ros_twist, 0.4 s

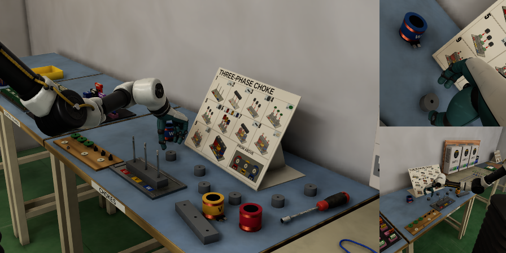R 533 -498 57, 0 0 -100, 90 -43 0, 49, tips 15 15 124, 23 79 125, 6 79 125, -10 40 66, -22 39 60. Base. Camera -879 -887 663, 91 21 -35, 22 -98 -1

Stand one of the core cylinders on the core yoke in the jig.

twist: {linear: {x: -0.007, y: -0.001, z: -0.054}, angular: {x: 0.02, y: 0.00, z: 0.00}}
gripper: {position: 0.049}
thumb: {thumb_x: 0.000, thumb_y: 0.000, thumb_z: 0.000}
index: {index_x: 0.000, index_y: 0.000, index_z: 0.000}
middle: {middle_x: 0.000, middle_y: 0.000, middle_z: 0.000}
ring: {ring_x: 0.000, ring_y: 0.000, ring_z: 0.000}
little: {little_x: 0.000, little_y: 0.000, little_z: 0.000}
cmd_vel: {linear: {x: 0.000, y: 0.000}, angular: {z: 0.000}}
